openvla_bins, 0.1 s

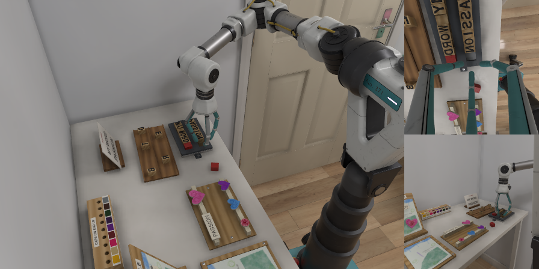R 8 24 1242, -1 75 66, 96 19 -21, 34, tips 0 -29 200, 25 15 199, -9 6 200. Base. Camera 892, 0 -75 -66

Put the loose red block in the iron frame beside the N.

134 139 117 127 138 137 48 128 128 128 128 128 128 128 128 128 128 128 128
